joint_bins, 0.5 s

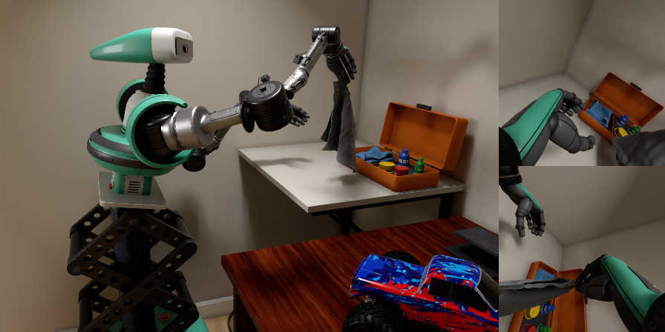R joints 121 40 -76 76 98 -59 -37, 665 -122 349, 58 0 -81, 33 91 23, 0, tips 16 47 124, 21 60 125, 4 48 126, -12 47 122, -27 49 109. L joints 46 13 -25 120 -1 -80 100, 617 63 192, 64 -64 -43, -71 -71 -1, 56, tips 15 -11 125, 21 -82 126, 4 -82 125, -13 -82 122, -27 -85 109. Torso joints 189. Base. Camera -102 -1298 498, 33 89 -31, 94 -35 1

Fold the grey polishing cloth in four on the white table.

128 128 128 128 128 128 128 1 128 128 128 128 128 128 128 128 128 128 128 128 128 128 128 128 128 128 128 128 128 128 149 128 128 128 128 128 128 128 128 128 128 128 128 128 128 128 128 128 128 128
